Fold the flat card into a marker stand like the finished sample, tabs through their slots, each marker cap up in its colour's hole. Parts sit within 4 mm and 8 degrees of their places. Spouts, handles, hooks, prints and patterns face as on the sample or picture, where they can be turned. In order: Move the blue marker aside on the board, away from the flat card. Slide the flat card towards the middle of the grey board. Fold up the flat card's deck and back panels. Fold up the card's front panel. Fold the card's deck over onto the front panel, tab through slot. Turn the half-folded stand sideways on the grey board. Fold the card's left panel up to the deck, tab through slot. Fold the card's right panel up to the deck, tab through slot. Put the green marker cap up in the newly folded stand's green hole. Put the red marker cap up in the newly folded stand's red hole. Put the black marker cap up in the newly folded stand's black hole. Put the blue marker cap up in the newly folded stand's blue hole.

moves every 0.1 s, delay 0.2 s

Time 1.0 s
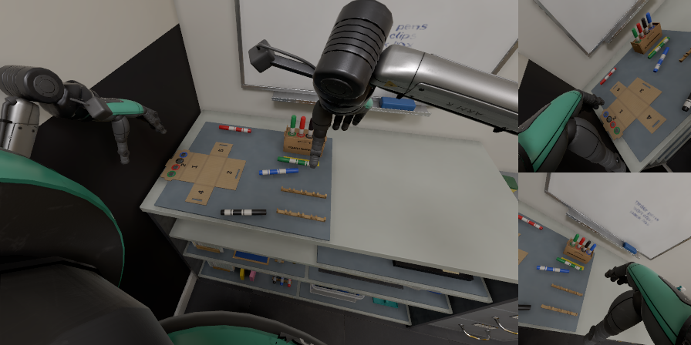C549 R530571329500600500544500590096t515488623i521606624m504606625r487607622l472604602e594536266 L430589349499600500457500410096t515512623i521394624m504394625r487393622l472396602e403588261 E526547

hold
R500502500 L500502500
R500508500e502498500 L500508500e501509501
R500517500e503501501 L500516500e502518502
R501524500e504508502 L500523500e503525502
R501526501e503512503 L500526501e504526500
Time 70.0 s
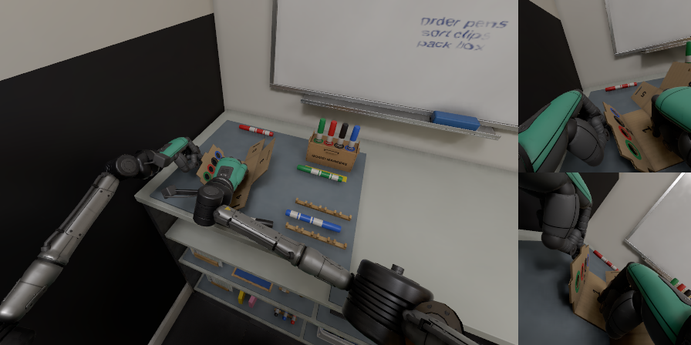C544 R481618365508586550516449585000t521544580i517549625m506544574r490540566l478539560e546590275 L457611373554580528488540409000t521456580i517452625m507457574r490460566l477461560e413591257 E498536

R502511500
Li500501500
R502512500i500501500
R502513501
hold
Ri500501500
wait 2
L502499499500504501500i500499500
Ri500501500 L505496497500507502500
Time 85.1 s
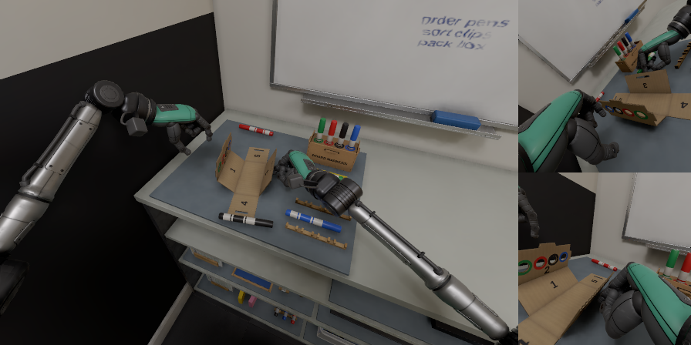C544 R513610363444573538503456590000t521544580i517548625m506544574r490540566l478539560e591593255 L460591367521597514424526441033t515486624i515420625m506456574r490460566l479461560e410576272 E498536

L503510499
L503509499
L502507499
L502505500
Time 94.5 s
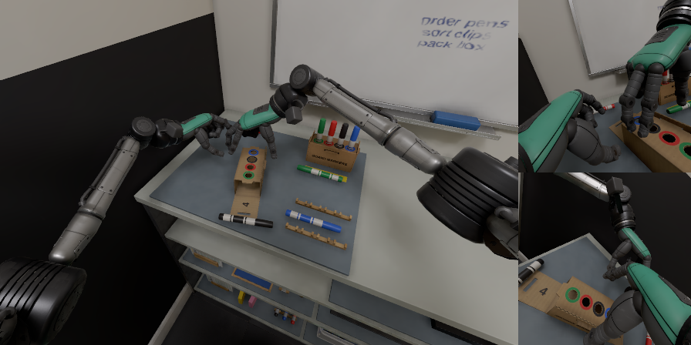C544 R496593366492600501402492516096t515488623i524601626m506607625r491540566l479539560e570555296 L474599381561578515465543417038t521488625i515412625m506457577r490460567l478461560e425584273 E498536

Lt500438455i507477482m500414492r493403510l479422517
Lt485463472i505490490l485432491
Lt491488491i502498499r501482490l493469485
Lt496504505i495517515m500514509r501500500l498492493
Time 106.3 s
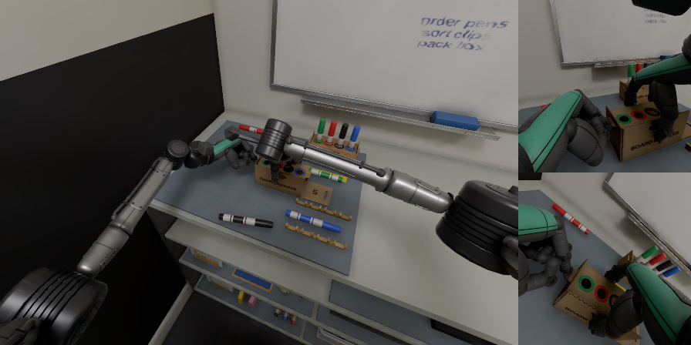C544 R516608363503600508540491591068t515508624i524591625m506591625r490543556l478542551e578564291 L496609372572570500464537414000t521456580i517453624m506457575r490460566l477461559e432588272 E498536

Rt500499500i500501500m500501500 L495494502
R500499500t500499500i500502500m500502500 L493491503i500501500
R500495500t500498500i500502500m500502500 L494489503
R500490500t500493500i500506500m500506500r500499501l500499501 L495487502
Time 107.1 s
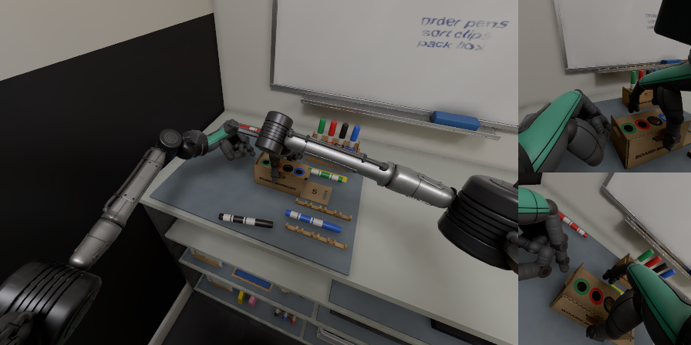C544 R517602363503600509540491591093t515494624i524602626m506602626r490542558l478541552e579561291 L493601373572570500464537414000t521456580i517452625m506457575r490460566l477461559e429585273 E498536

R533498486513496508500i500502499m500498500 L510486496500498509500
R541504482517496510500r500499505l501499504 L517491493500497514500
R547507478519495512500l500500502e564499448 L524494490500496519500
R548508477519495512500e560491442 L528496488500495523500
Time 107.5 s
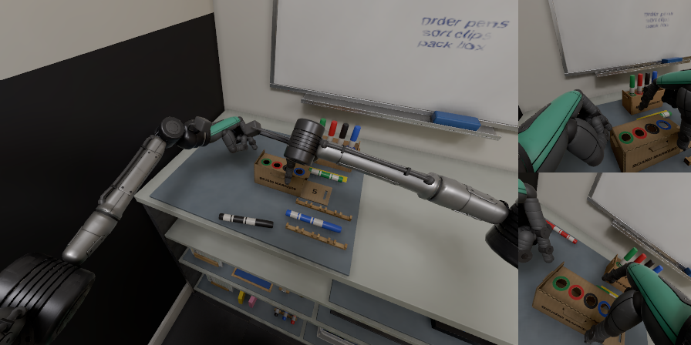C544 R527600360494597523537481591090t515493624i523596627m506600626r490540564l479540558e591562285 L496596372565576501463533413000t521456580i517452625m506457575r490460566l477461559e428584274 E498536

R546508478518495512500 L530497487501495526500
R541507481516495511500 L531497488501495527500
R531506485512496508500 L531498488500494527500
R521504490508498505500 L529498489500494525500
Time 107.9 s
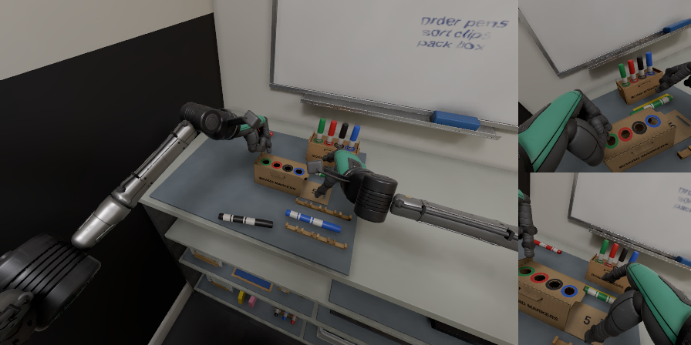C544 R547603351474583549536462585091t515493624i523597627m506600626r490540566l479539559e619558257 L508595367532595504459518411000t521456580i517452625m506457575r490460566l477461559e432578281 E498536

R510502496504499503500 L521499492501496519500
L512499495501498512500
L505500498500499505500
hold
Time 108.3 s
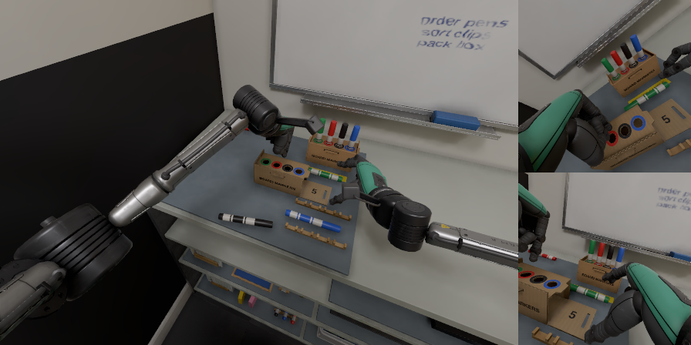C544 R552603348468578554536457583091t515493624i523597627m506600626r490540566l479539559e623555250 L516595363504600506461507408000t521456580i517452625m506457575r490460566l477461559e442572286 E498536

hold
L500499500500500500500
Ri500504499
Rt517508502i501509497m500503500r500500501
Rt547537496i502526488m500517498r499500517l500499506
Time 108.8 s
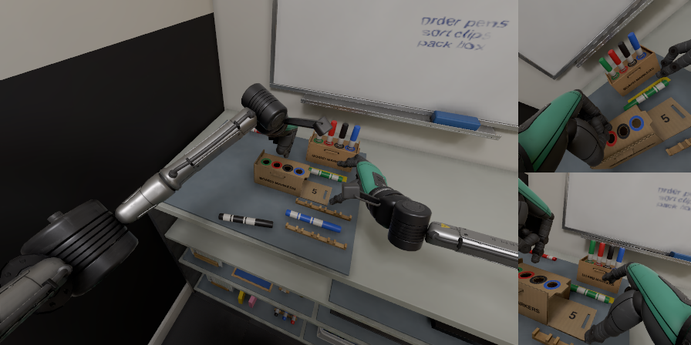C544 R552603348469578554536457583091t515493624i523597627m506600626r490540566l479539559e623555250 L516595363503600505462506408000t521456580i517452625m506457575r490460566l477461559e443571286 E498536

Rt558566478i503537478m499537489r496527548l496508530
Rt539585459i503539473m498545479r493579546l487545544
Rt499579454i502527477m498530485r493599517l478575525
Rt483551467i501512487m499514489r496576488l484571499
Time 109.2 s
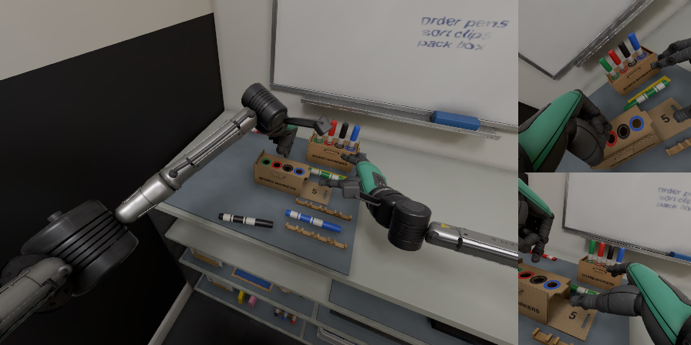C544 R552603348469578554536457583066t576552607i526630610m506635616r487564614l476547590e623555250 L516595363503600505462506408000t521456580i517452625m506457575r490460566l477461559e443571286 E498536

Rt485521486i500503497m499506494r499533482l494539487
Rt493503500i496491509m499497502r500510491l500514489
Rt496487510i490461524m499463519r501481512l501498502
Rt488473513i491428527m500412508r503433515l507462513
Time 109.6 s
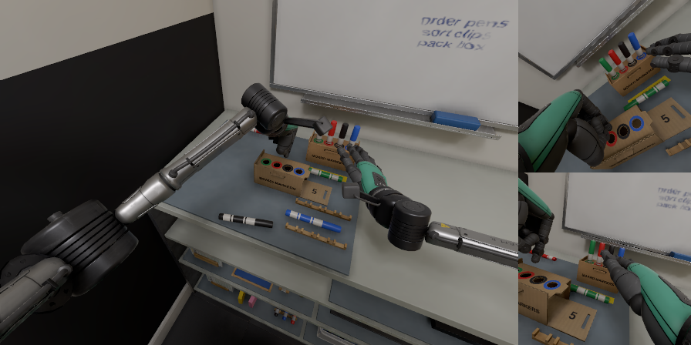C544 R552603348469578554536457583030t561601575i527641601m504650605r483639603l459616592e623555250 L516595363503600505462506408000t521456580i517452625m506457575r490460566l477461559e443571286 E498536

Rt476460508i495420515m502404472r506404484l515427496
Rt468457496i499446502m503434453r506423454l516429468
Ri500476497r504464453l506458460
Rt485481496i500494499m501496487l505490471
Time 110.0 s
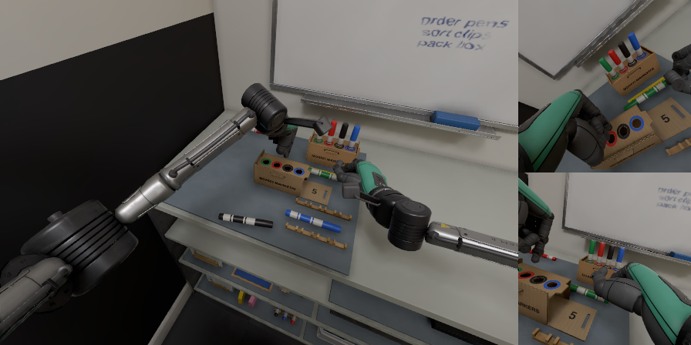C544 R552603348469578554536457583000t542570589i516565628m505554602r488557606l473562599e623555250 L516595363503600505462506408000t521456580i517452625m506457575r490460566l477461559e443571286 E498536

Rt494494498i500497499m500499494r501499493
Rt498498499r500501495l501501496
Rt498498497i501496499l501500498 Lt500500508i499492502m499500504
Lt498509529i500473504m499495522
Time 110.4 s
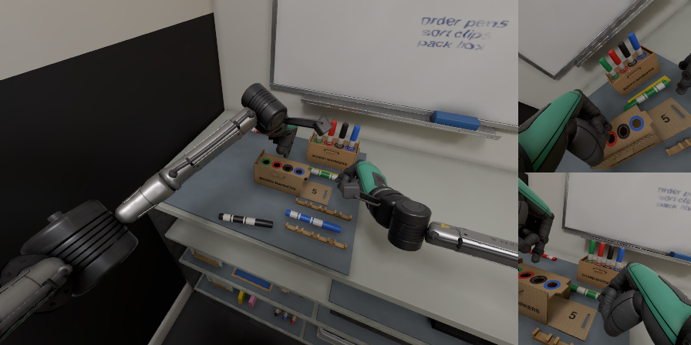C544 R552603348469578554536457583000t523546582i517551625m506544576r490539569l477539561e623555250 L516595363503600505462506408000t521456580i517452625m506457575r490460566l477461559e443571286 E498536

Rm500500499 Lt495533543i502456503m498471544l501500500
Lt495551534i504455498m500446544
Lt496546516i506467495m500448528
Lt498529501i505483496m503462508
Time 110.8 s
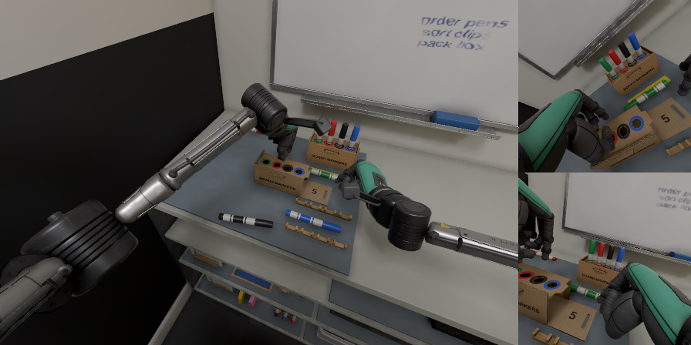C544 R552603348469578554536457583000t521544580i517548625m506544574r490540566l478538559e623555250 L516595363503600505462506408026t518472617i517418629m504444609r490460566l478461559e443571286 E498536

Lt499512498i504490497m501483500
hold
hold
R501502499 L500503499t500497501i500501500m500503500
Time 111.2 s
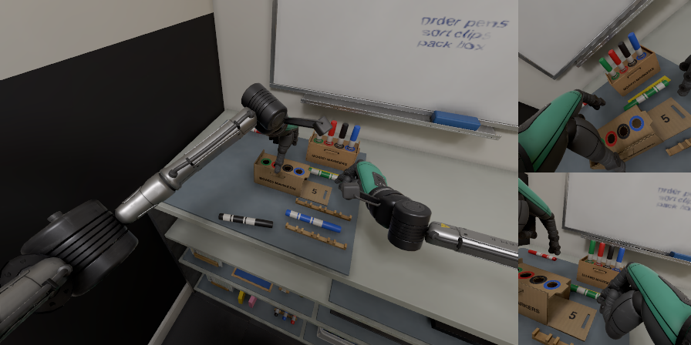C544 R552603348469578554536457583000t521544580i518548625m506544574r490540566l478538559e623555250 L516595363503600505462506408096t515511623i523397625m506395625r490460566l478461559e443571286 E498536

R503505498501500499500 L500506499t500496501i500503500m500506500
R506510498 L500511500i500502500
R507513498 L500514501t500496500m500504500
R506512498 L500516500t500497500i501497498
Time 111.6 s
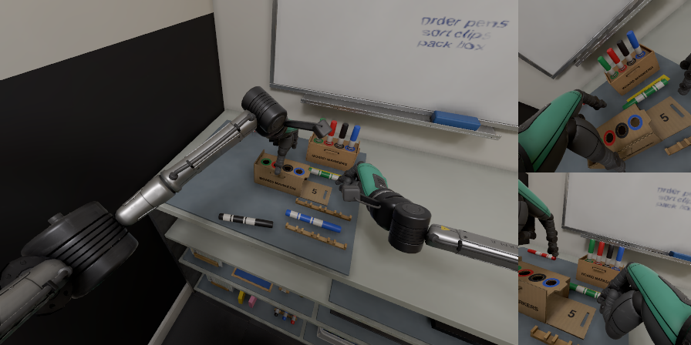C544 R553605348469578555536456583000t521544580i518548625m506544574r490540566l478538559e623555250 L517597363503600505462506408093t515508624i523403627m506399625r490460566l478461559e443572286 E498536

R505508498 L500516500i501496498
L499516500t500497501i500493498m500502500
L499516500500501500500t500492502i500496499m500504501r500500498l501499499
L500513500t500501500i500496498m501500500r500500499l501499500
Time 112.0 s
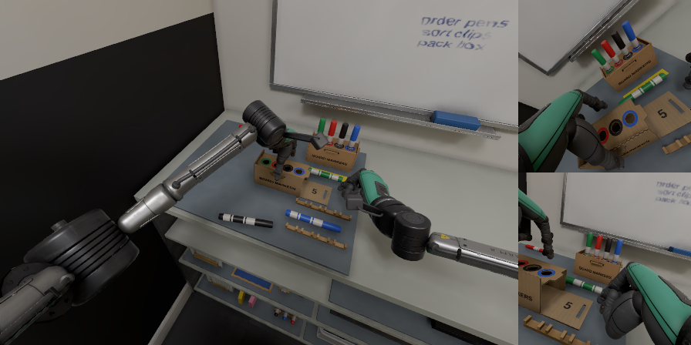C544 R556609347469578555536456582000t521544580i518548625m506544574r490540566l478538559e623556249 L516604363503600505462506408087t515505624i524405627m506401625r490460566l478461559e443574285 E498536

R500500500 L500508500t500502499m500499500
L500503500r500500501l500500501
Li501497498m500499500
L500500499t500498500i501493498m500501500
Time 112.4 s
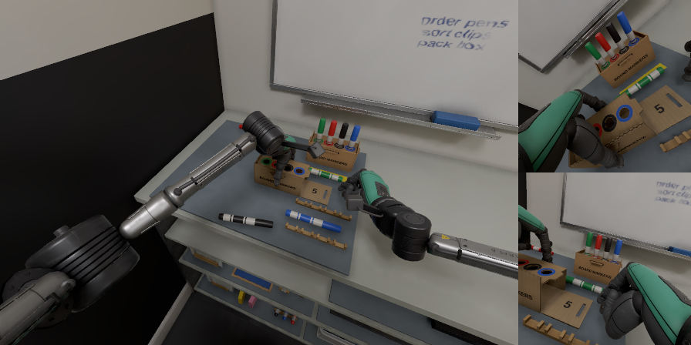C544 R556609347469578555536456582000t521544580i518548625m506544574r490540566l478538559e623556249 L516608363503600505461506408086t515504625i523404627m506402625r490460565l479461559e443576283 E498536

Lt500501500i500502499m500499500
Lt500496500i500492498m500503500
Lt500494500m500505500
Lt500494500
Lt500495500m500505500
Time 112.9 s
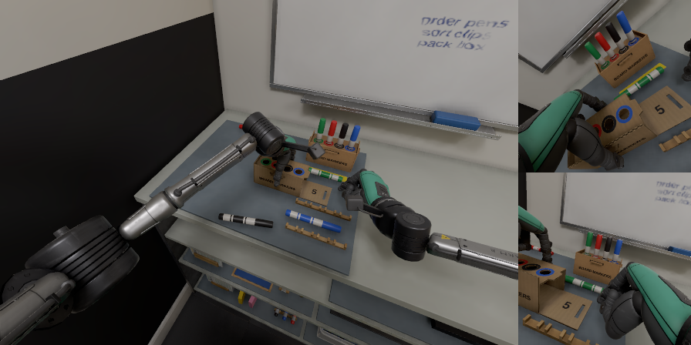C544 R556609347469578555536456582000t521544580i518548625m506544574r490540566l478538559e623556249 L516609363503600505461506408085t515504624i523405627m506402625r490460566l478461560e443576283 E498536

Lt500495500m500505500
Lt500495500m500505500
Lt500498500i500499500m500501500
Lt500491501i500504501m500504500r500500499l500500499
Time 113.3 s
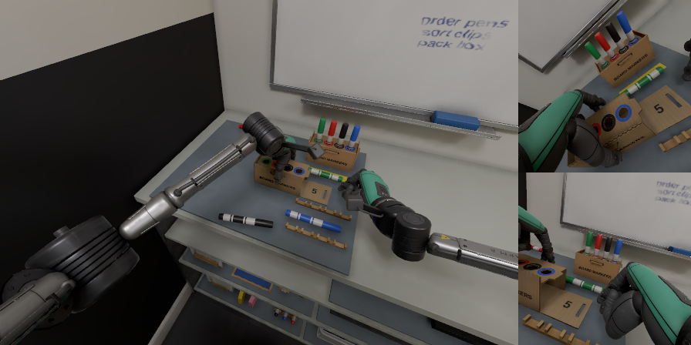C544 R556609347469578555536456582000t521544580i518548625m506544574r490540566l478538559e623556249 L516609363503600505461506408079t515497624i524397625m506408625r490460566l478461560e443576283 E498536

Lt500483500i500508502m500508499r500500497l501500497
Lt501478499i500510503m500512499
Lt500481499m500513499r500500497
Lt500482498i499507501m500517498r500500497l501500497
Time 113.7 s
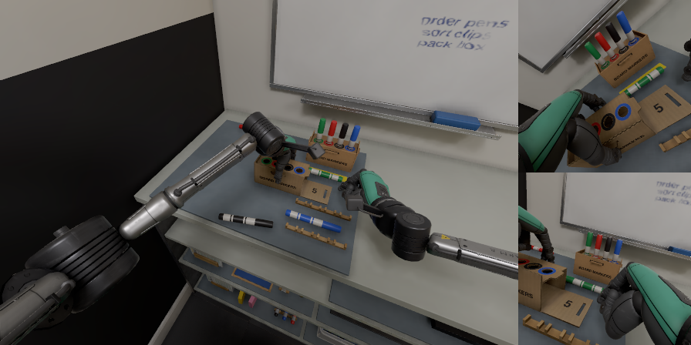C544 R556609347469578555536456582000t521544580i518548625m506544574r490540566l478538559e623556249 L516609363503600505461506408071t516491625i523402627m506407625r490460564l479461558e443576283 E498536

Li499508501m500518498
Li500507501r500500497
Lt500481498i500505501r500500497l500500498
hold
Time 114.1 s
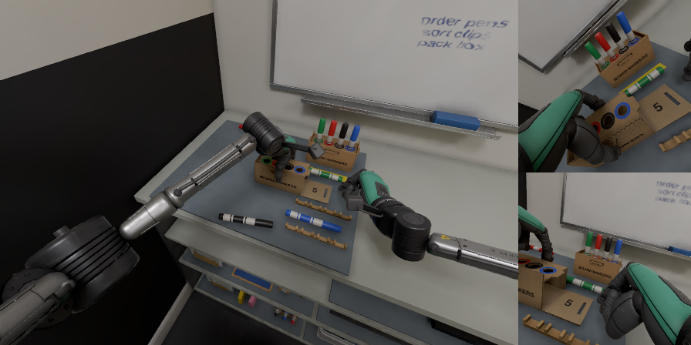C544 R556609347469578555536456582000t521544580i518548625m506544574r490540566l478538559e623556249 L516609363503600505461506408069t516491624i523406627m506408625r490460561l479461555e443576283 E498536

Li500504501m500516498r500499497l500500498
hold
hold
L500497500t499481498r500499499l500499499
L500494500
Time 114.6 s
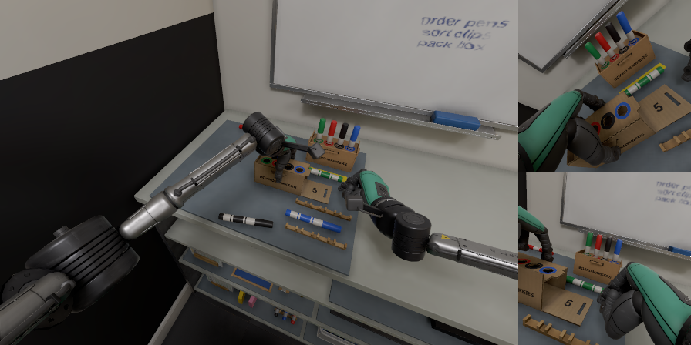C544 R556609347469578555536456582000t521544580i518548625m506544574r490540566l478538559e623556249 L516608363503600505461506408069t516491624i524404627m506408625r490460557l479461552e443576283 E498536

R500501500 L500490500
R500503500 L500486500r499499499l500499499
R499508500 L500484499500499500500e499492505
R499512500 L501484499
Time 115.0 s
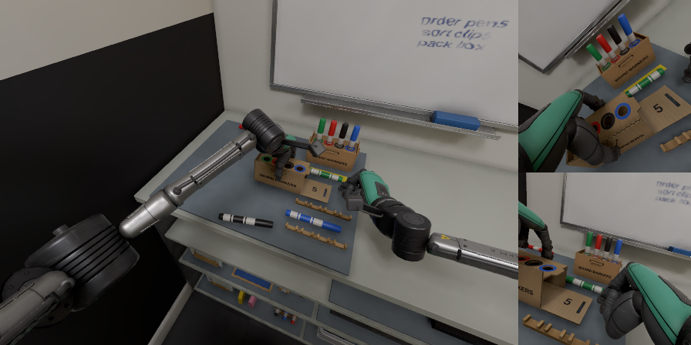C544 R556610347469578555536456582000t521544580i518548625m506544574r490540566l478538559e623556249 L516606363503600505461506408069t515491624i524405627m506408625r490459557l478460552e443575284 E498536

R499512500 L500487499r500498499l500499500
R499509499 L500492499
R500504500 L500496500
R500501500
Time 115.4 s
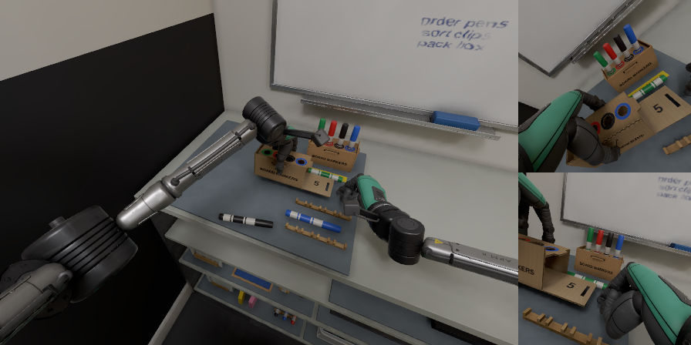C544 R555614348469578555536456582000t521544580i518548625m506544574r490540566l478538559e622559249 L517600363503600505461506408069t515491624i524405627m506408625r490457556l478458551e442573285 E498536

hold
hold
R498499500500500501500 L499500499501500499500
R495499502 L499501498502501498500
R492499503 L499501497502501498500
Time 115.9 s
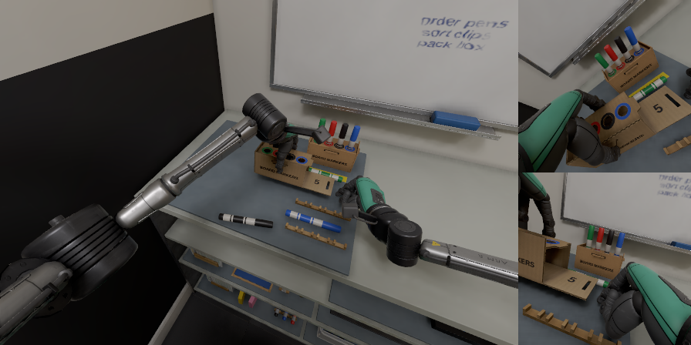C544 R555615348469578555536456582000t521544580i518548625m506544574r490540566l478538559e622559249 L517599363503600505461506408069t515491624i524405627m506408625r490457555l478458551e442573285 E498536

R490499504500501500500 L499501497501501498500
R492499503 L499502499
R494500502 L499504500
R496500502 L500509500
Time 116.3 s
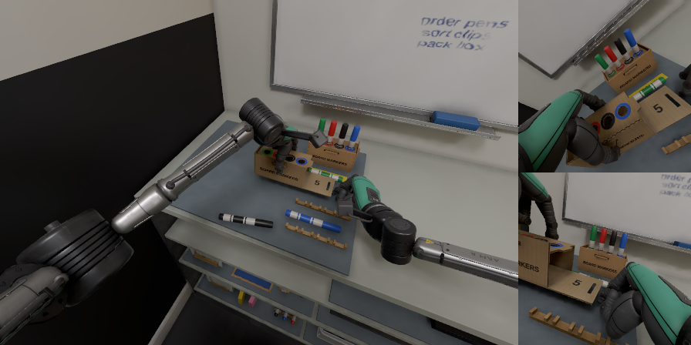C544 R552615349469578555537457582000t521544580i518548625m506544574r490540566l478538559e620561252 L516600362506600508461509409069t515491624i524405627m506408625r490457555l478458551e440574284 E498536

R496501502499500501500 L500513499
R496500502 L501516499
R495499502i499500500 L501516499
R493496503499499501500e498498506 L501513499
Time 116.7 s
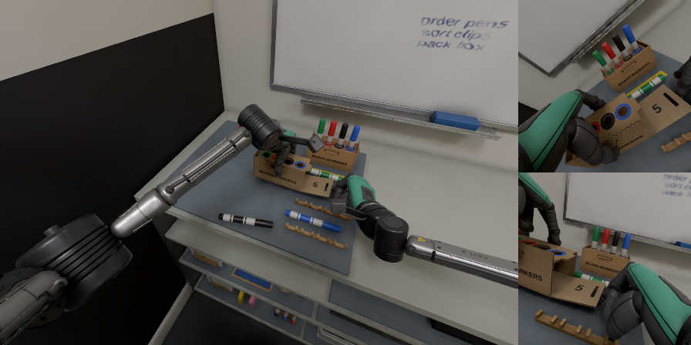C544 R550615350469578554537458583000t521544580i518548625m506544574r490540566l478538559e619562253 L516604362506600507461509409069t514491624i524405627m506408625r490457555l478458551e440576283 E498536

R491493504498499503500 L500509499
R489489505499498504500 Lt502481498
R487489506499498505500 L501502499
R486489507500498506500 L501501500500500500500
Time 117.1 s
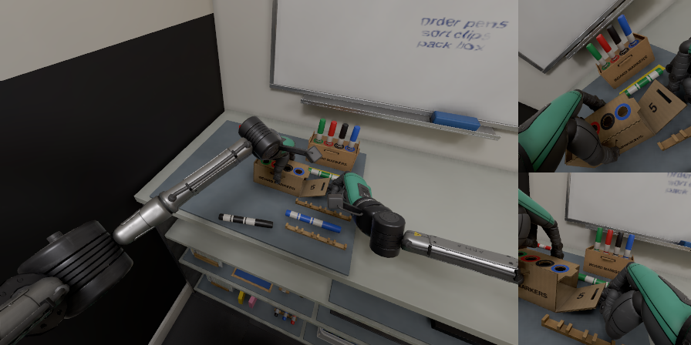C544 R547613351466578553538460584000t521544580i517547624m506544574r490540566l478538559e618562255 L516609363506600508461509409069t514491624i524405627m506408625r490457555l478458551e440578282 E498536

R485491507501497507500
R486493507502497507500i500501500
R488494506502497506500
R490496505502498505500
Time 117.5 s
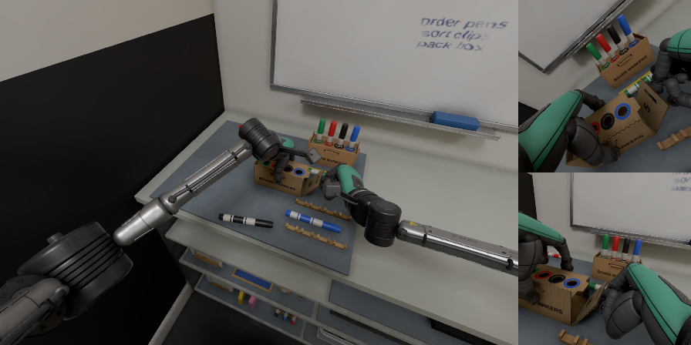C544 R541609354457574552538463585000t521544580i517548625m506544574r490540566l478538559e617563257 L516609363506599508461510409069t515491624i524405627m506408625r490457555l478458551e440578282 E498536

R492498504501499503500
R495499502501499502500i499503501
R497499501
hold
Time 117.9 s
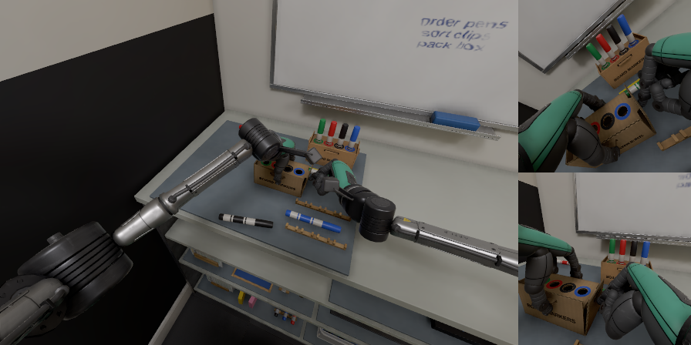C544 R537607356451570552538463585000t521543580i518546624m506544574r490540566l478538559e615565258 L516609363506599508461510409069t515491624i524405627m506408625r490457555l478458551e440578282 E498536

Ri499504501
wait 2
R501498500i499504501
R502497499i499505501
R505495498 L500498499i499504500
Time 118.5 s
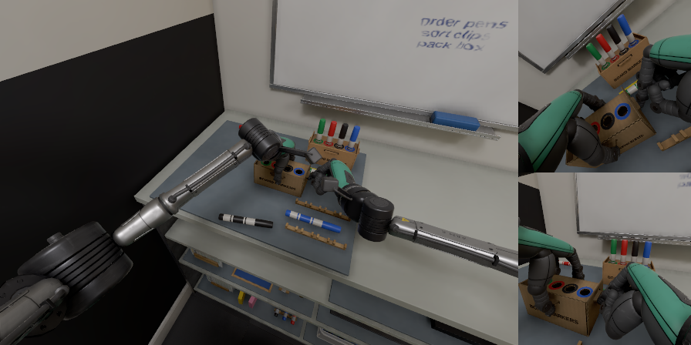C544 R537607356451570552538463585000t521544580i517546624m506544574r490540566l478538559e616565258 L516609363506599508461510409069t515491624i524405627m506408625r490457555l478458551e440578282 E498536

R508493497i499505502 L498496499
R509490495 L492494498
R509487494i500501500 L484494497
R508483493i500498499 L476496496
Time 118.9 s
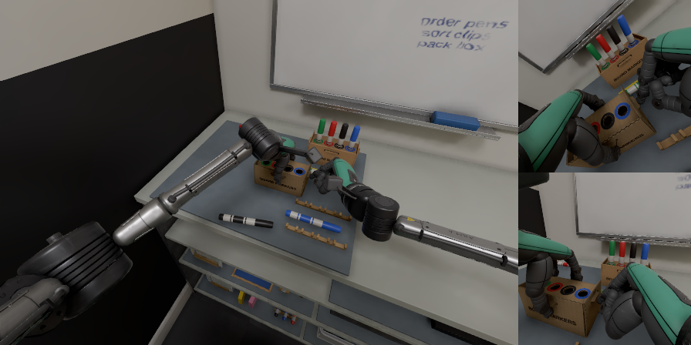C544 R539605355451570552538463585000t521544580i517549625m506544574r490540566l478538559e618562256 L516608362506600508461510409069t516490624i523406627m506408625r490457555l478458551e439578282 E498536

R507480493 L471498495
R506479493i500497499 L469499494
R505480493 L470500494
R504484495 L472501494
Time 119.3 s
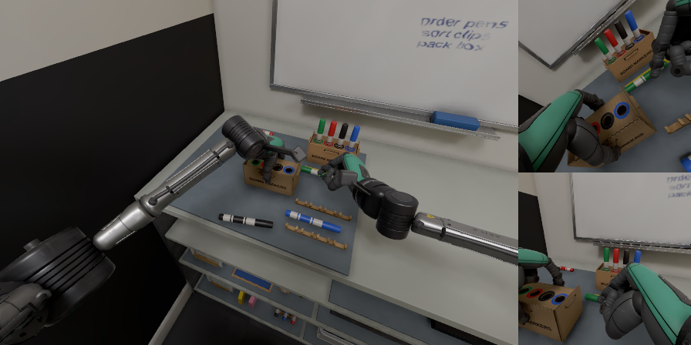C544 R542599352451569552538463585000t521544580i517548624m506544574r490540566l478538559e620558253 L507607361506599508461510409068t516490624i523406627m506408625r490457555l478458551e433579280 E498536

R503489497 L474501495
R502495498 L481503496e482500493
L488505498
Ri500501500 L495505499t499481499i500503501
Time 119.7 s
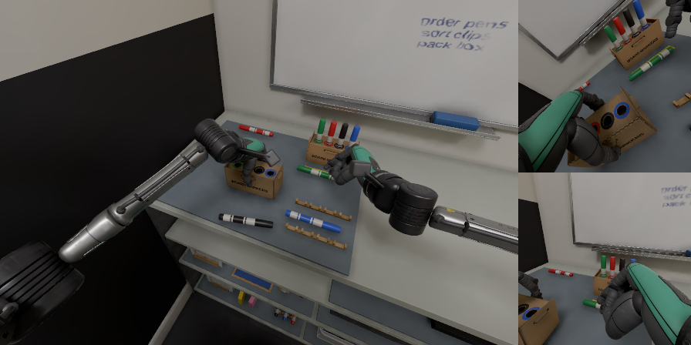C544 R544592350451570552538463585000t521544580i517546624m506544574r490540566l478538559e623554251 L494607358506599508461510409068t516490624i523406627m506408625r490457555l478458551e421580275 E498536

L499504500
Ri500500501
Ri500499500 L500501500
hold
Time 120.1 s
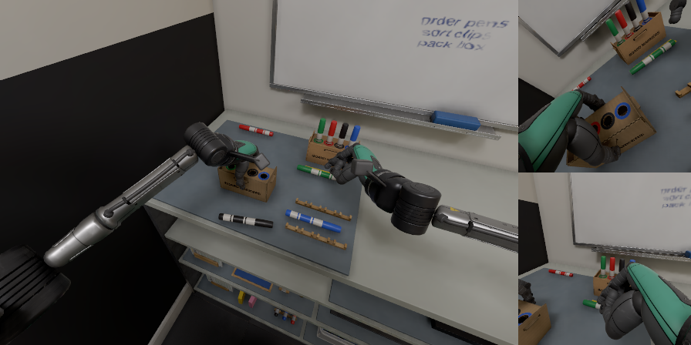C544 R544592350451570552538463585000t521544580i518547624m506544574r490540566l478538559e623554251 L492609357506599508461510409069t515491624i523405627m506408625r490457555l478458551e420580274 E498536

Ri500499500
Ri500501501 Lt499486499i500503500m501512499
Ri500502501 Lt500495500i500501500m500504500
Lt500501500i500499500m500499500
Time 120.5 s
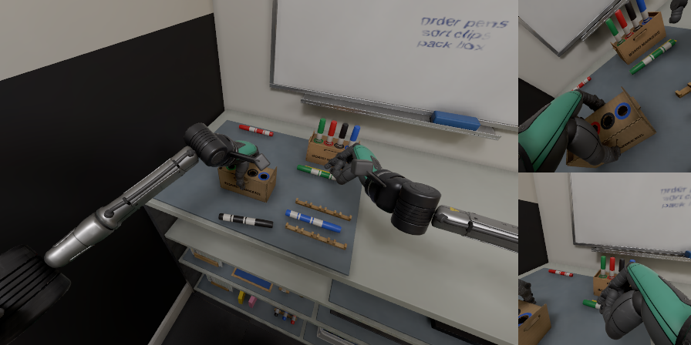C544 R544592350451570552538463585000t521544580i518546624m506544574r490540566l478538559e623554251 L492609357506599508461510409069t515491624i523405627m506408625r490457555l478458551e420580274 E498536

Lt500501500i500498500m500499500
Lt500502500i500498500m500499500
Lt500502500i500498500m500498500
Lt500508500i500497499m500495500r500501501l500501501
Lt500513500i500495498m500493500r500501502l500500503
Li500493498m500496500r500502506l500501504
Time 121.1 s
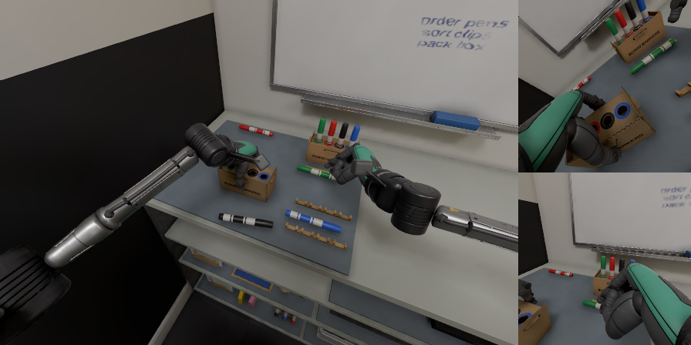C544 R544592350451570552538463585000t521544580i518548625m506544574r490540566l478538559e623554251 L492609357506599508461510409075t515493624i523401626m506405625r490457555l478458551e420580274 E498536

Lr500501504l501502506
Lr500502507
Lr500501505l501501502
Lr500501504l500500502
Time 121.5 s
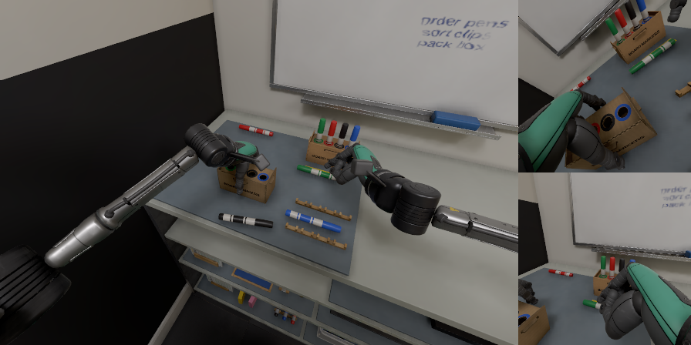C544 R544592350451570552538463585000t521544580i518548625m506544574r490540566l478538559e623554251 L492609357506600508461510409093t515506624i523397625m506400625r490459560l478459555e420580274 E498536

L500497500r500500502
L500493500i500502501
L500486500i500503501l501500501
L500481500i500504501
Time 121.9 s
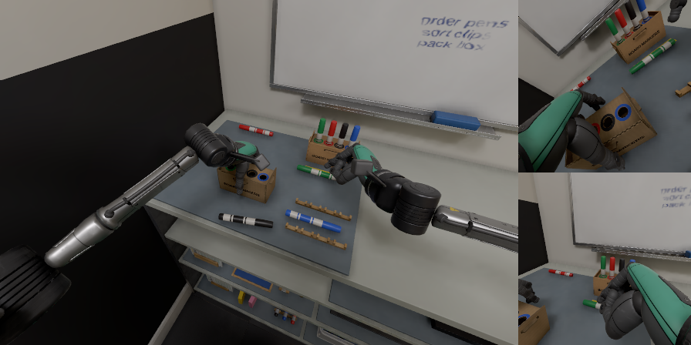C544 R544592350451570552538463585000t521544580i518548625m506544574r490540566l478538559e623554251 L492608357506600508461510409094t515506624i523395624m506400625r490460565l478460559e420580274 E498536

L500477499i500504500
L500478499
L500483500
L500489500
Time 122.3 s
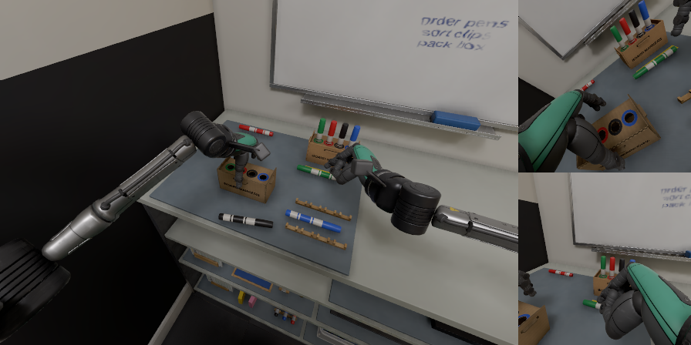C544 R544592350451570552538463585000t521544580i518548625m506544574r490540566l478538559e623554251 L492600357506599508461510409091t515506624i523400625m506400625r490460566l479460559e420578276 E498536

hold
L500498500
hold
hold
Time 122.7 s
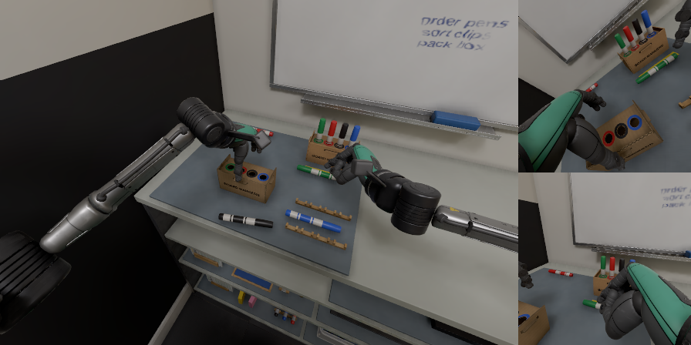C544 R544592350451570552538463585000t521544580i518548625m506544574r490540566l478538559e623554251 L492597357506599508461510409091t515506624i523400625m506400625r490460566l479460559e420577277 E498536

Rt500501502i499503501
Rt499499518i498517504
Rt497481538i497537503
Rt495458541i498547500
Rt496447526i500543496l501501500
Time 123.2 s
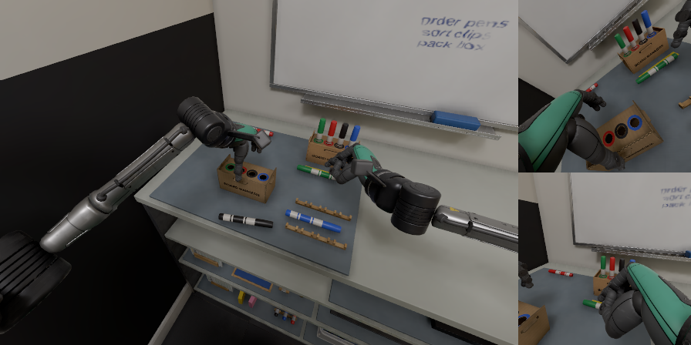C544 R544592350451570552538463585000t520542598i516563628m506544574r490540566l478538559e623554251 L492597357506599508461510409091t515506624i523400625m506400625r490460566l479460559e420577277 E498536

Rt497462508
Rt499481498
Rt499493498
hold
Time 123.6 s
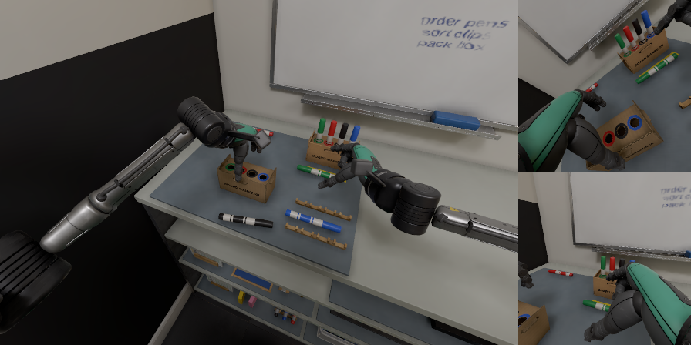C544 R544592350451570552538463585067t515492624i516603625m506544574r490541566l479539559e623554251 L492597357506599508461510409091t515506624i523400625m506400625r490460566l479460559e420577277 E498536

hold
R497501503498502496500t500504501i499499500e497500509 L495498499501499498500
R494502507495503492500t500511501i499493501 L488497498501499497500
R487504514490506483500t500516501i499488501 L477496496502498495500
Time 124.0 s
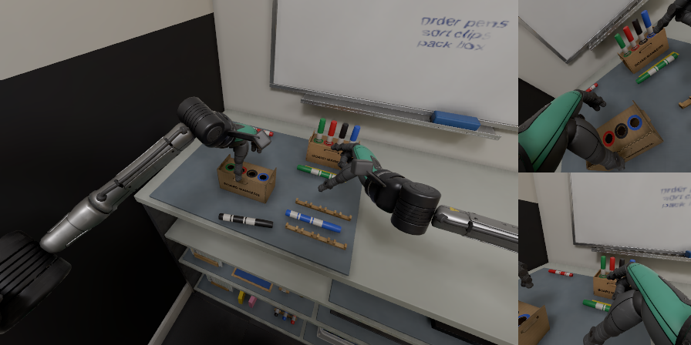C544 R544592350451570552538463585071t515488623i516604624m506544574r490541566l479539559e623554251 L492597357506599508461510409091t515506624i523400625m506400625r490460566l479460559e420577277 E498536

R482508519484509475500t500513500i500491500 L467495495503497493500
R477511522481511470500t500512500 L459493494504496491500
R475513524479511468500t500513500i500494499 L454492494505496490500
R474514525479511467500t500514500i500490499e426501563 L451492493505496490500e461496465
